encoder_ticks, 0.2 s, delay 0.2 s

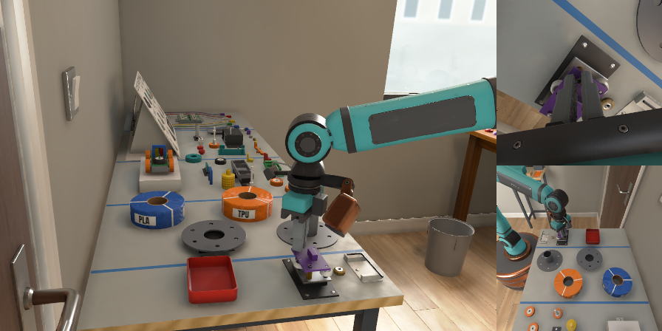R joints 15 -1 107 0 74 -161, 618 -150 61, 0 0 -100, -56 -83 0, 7. Base. Camera 818 615 494, -11 -94 -32, -99 10 4
2220,2037,3266,2050,2886,216,7,0,0,2048

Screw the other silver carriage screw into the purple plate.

2221,2037,3266,2048,2887,885,0,0,0,2048
